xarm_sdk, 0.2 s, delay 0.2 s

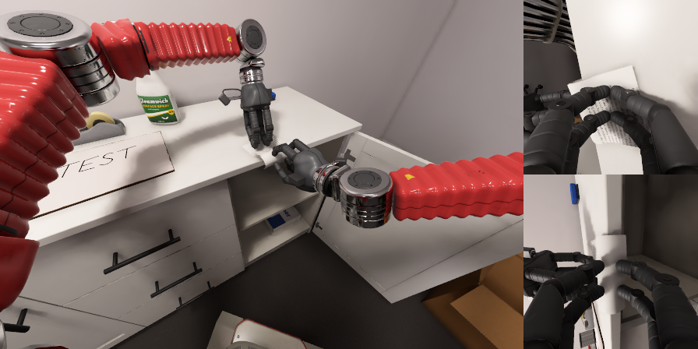R 560 71 824, 67 66 -33, -23 -23 -95, 13, tips 19 -15 146, 18 14 147, -18 15 147, -18 -16 147. L 594 143 838, -33 -23 -92, 74 54 -40, 0, tips 19 6 146, 18 -8 146, -18 -7 146, -18 8 147. Head 16 44. Camera 190 22 1119, 69 20 -70, 28 -96 0
right.set_servo_cartesian([560.4, 70.8, 823.6, -109.1, -0.1, -45.4])
right.set_gripper_position(88)
right.move_thumb(18.6, -14.8, 146.4)
right.move_index(18.4, 14.3, 146.7)
right.move_middle(-18.4, 15.3, 147.0)
right.move_ring(-18.4, -16.3, 146.9)
left.set_servo_cartesian([594.5, 142.5, 838.1, -156.2, -0.2, 125.8])
left.set_gripper_position(0)
left.move_thumb(18.6, 6.1, 146.4)
left.move_index(18.4, -8.2, 146.4)
left.move_middle(-18.4, -7.2, 146.4)
left.move_ring(-18.4, 7.5, 146.8)
head.move(16.0, 44.1)

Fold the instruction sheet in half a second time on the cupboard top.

right.set_servo_cartesian([543.9, 60.5, 825.8, -117.0, 0.2, -45.4])
right.set_gripper_position(134)
right.move_thumb(18.6, -18.4, 146.4)
right.move_index(18.4, 17.9, 146.7)
right.move_middle(-18.4, 18.4, 146.1)
right.move_ring(-18.4, -17.8, 146.9)
left.set_servo_cartesian([594.2, 142.4, 837.2, -156.1, -0.2, 125.9])
left.move_thumb(18.4, 6.8, 146.6)
left.move_index(18.4, -6.3, 146.4)
left.move_middle(-18.4, -6.3, 145.6)
left.move_ring(-18.4, 7.4, 146.8)
